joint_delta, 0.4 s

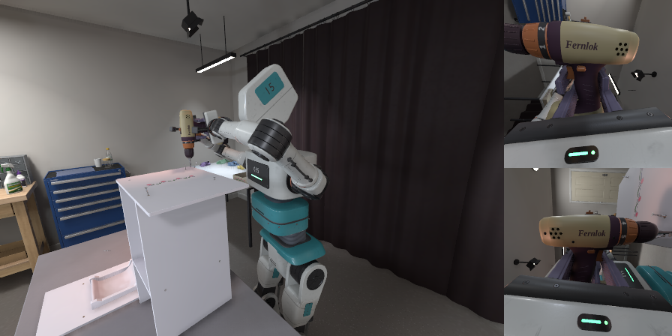R joints 115 77 -83 105 2 67 38, 331 -159 676, -11 99 1, -11 0 -99, 60. L joints 126 24 -89 112 1 1 47, 303 -207 687, 0 -100 3, 19 3 98, 48. Torso joints 398. Base. Camera 537 785 703, -41 -88 -22, -90 43 -3

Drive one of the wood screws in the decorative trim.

R503496503495495503512490 L508500500497509502509489 B500500500
